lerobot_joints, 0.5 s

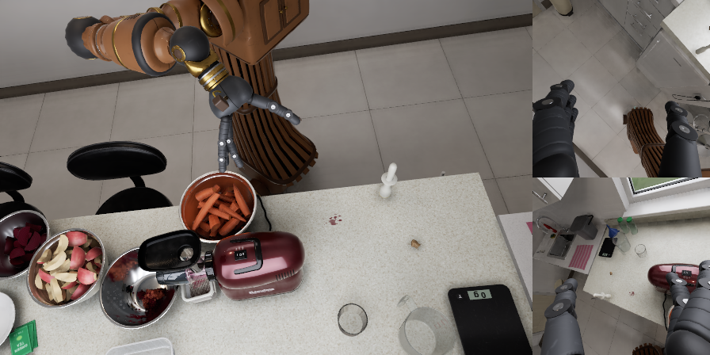R joints 20 115 109 -80 55 -36, 552 -500 544, 77 -5 -64, -36 -86 -37, 126, tips 0 -76 145, 23 103 129, 0 74 147, -23 103 129. L joints 30 103 132 -74 82 -51, 418 372 433, 43 -6 -90, -5 -100 5, 126, tips 0 76 145, 23 -74 147, 0 -74 147, -23 -74 147. Torso joints 846. Camera 915 -784 1200, -40 29 -87, 74 66 -12
{"right_j1.pos": 20.1, "right_j2.pos": 114.8, "right_j3.pos": 108.9, "right_j4.pos": -80.2, "right_j5.pos": 54.6, "right_j6.pos": -35.6, "right_grip.pos": 100, "right_thumb_x.pos": 0.0, "right_thumb_y.pos": -75.5, "right_thumb_z.pos": 145.0, "right_index_x.pos": 23.0, "right_index_y.pos": 102.5, "right_index_z.pos": 128.9, "right_middle_x.pos": 0.0, "right_middle_y.pos": 73.7, "right_middle_z.pos": 146.7, "right_ring_x.pos": -23.0, "right_ring_y.pos": 102.5, "right_ring_z.pos": 128.9, "left_j1.pos": 30.2, "left_j2.pos": 103.5, "left_j3.pos": 131.7, "left_j4.pos": -74.0, "left_j5.pos": 82.2, "left_j6.pos": -50.9, "left_grip.pos": 100, "left_thumb_x.pos": 0.0, "left_thumb_y.pos": 75.8, "left_thumb_z.pos": 144.9, "left_index_x.pos": 23.0, "left_index_y.pos": -74.1, "left_index_z.pos": 146.5, "left_middle_x.pos": 0.0, "left_middle_y.pos": -74.1, "left_middle_z.pos": 146.5, "left_ring_x.pos": -23.0, "left_ring_y.pos": -74.1, "left_ring_z.pos": 146.5, "t1.pos": 845.5}

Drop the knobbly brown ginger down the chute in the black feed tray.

{"right_j1.pos": 7.4, "right_j2.pos": 111.7, "right_j3.pos": 105.9, "right_j4.pos": -85.3, "right_j5.pos": 38.3, "right_j6.pos": -24.4, "right_grip.pos": 100, "right_thumb_x.pos": 0.0, "right_thumb_y.pos": -75.3, "right_thumb_z.pos": 145.1, "right_index_x.pos": 23.0, "right_index_y.pos": 102.6, "right_index_z.pos": 128.8, "right_middle_x.pos": 0.0, "right_middle_y.pos": 73.6, "right_middle_z.pos": 146.7, "right_ring_x.pos": -23.0, "right_ring_y.pos": 102.6, "right_ring_z.pos": 128.8, "left_j1.pos": 30.2, "left_j2.pos": 103.6, "left_j3.pos": 131.7, "left_j4.pos": -73.9, "left_j5.pos": 82.1, "left_j6.pos": -50.9, "left_grip.pos": 100, "left_thumb_x.pos": 0.0, "left_thumb_y.pos": 75.8, "left_thumb_z.pos": 144.9, "left_index_x.pos": 23.0, "left_index_y.pos": -74.1, "left_index_z.pos": 146.5, "left_middle_x.pos": 0.0, "left_middle_y.pos": -74.1, "left_middle_z.pos": 146.5, "left_ring_x.pos": -23.0, "left_ring_y.pos": -74.1, "left_ring_z.pos": 146.5, "t1.pos": 845.5}
